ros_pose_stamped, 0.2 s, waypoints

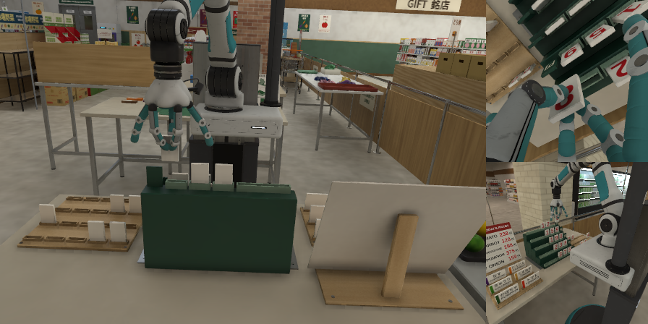R 594 -92 285, -1 0 -100, 100 0 -1, 6, tips 0 -11 146, 89 -29 145, 6 9 146, -6 9 147, -89 -29 145. Base. Camera 1388 75 531, -94 1 -34, -1 100 4
pose: {position: {x: 0.5944, y: -0.0920, z: 0.2853}, orientation: {x: -0.706, y: -0.708, z: 0.003, w: 0.002}}
gripper: {position: 0.0056}
thumb: {thumb_x: 0.0000, thumb_y: -0.0109, thumb_z: 0.1460}
index: {index_x: 0.0892, index_y: -0.0290, index_z: 0.1454}
middle: {middle_x: 0.0065, middle_y: 0.0086, middle_z: 0.1465}
ring: {ring_x: -0.0064, ring_y: 0.0086, ring_z: 0.1467}
little: {little_x: -0.0894, little_y: -0.0289, little_z: 0.1451}
base: {forward: 0.0000, left: 0.0000, turn_left: 0.000}

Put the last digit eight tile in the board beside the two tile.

pose: {position: {x: 0.6230, y: -0.0755, z: 0.2834}, orientation: {x: -0.706, y: -0.709, z: -0.001, w: 0.001}}
gripper: {position: 0.0000}
thumb: {thumb_x: 0.0000, thumb_y: -0.0023, thumb_z: 0.1413}
index: {index_x: 0.0891, index_y: -0.0291, index_z: 0.1454}
middle: {middle_x: 0.0010, middle_y: 0.0023, middle_z: 0.1420}
ring: {ring_x: -0.0014, ring_y: 0.0022, ring_z: 0.1424}
little: {little_x: -0.0894, little_y: -0.0288, little_z: 0.1452}
